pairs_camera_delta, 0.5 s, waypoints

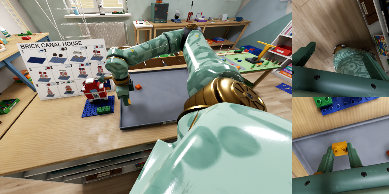R -100 20 499, 1 69 72, -15 -71 68, 30. L -351 494 305, 0 70 72, 53 -61 59, 110. Base. Head -58 46. Camera 1228, 0 -69 -72

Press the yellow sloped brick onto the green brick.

R: position x=-102 y=+23 z=-22 rotation rx=-0.1 ry=-2.0 rz=-1.6 grip=-11 | L: position x=+0 y=+0 z=+0 rotation rx=+0.1 ry=+0.0 rz=+0.0 | base forward=+0 left=+0 turn_left=+0.0
